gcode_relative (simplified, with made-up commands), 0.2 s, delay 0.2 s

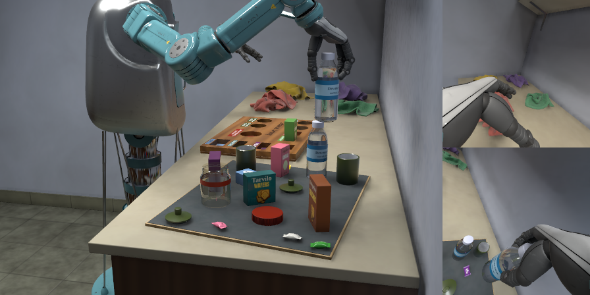R 518 -524 312, 0 1 -100, 97 26 0, 47, tips 16 13 124, 24 75 125, 7 75 125. L 430 429 247, 71 -41 -57, -50 -86 0, 96, tips 15 12 123, 21 -106 124, 4 -106 125. Base. Camera 233 -1701 484, 2 96 -28, 100 -3 -2

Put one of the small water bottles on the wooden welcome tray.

T1 G91 G1 X0.0 Y0.0 Z0.0 A0.0 B0.0 C0.0 S33.0
M100 (base) -19.7 51.4 0.5
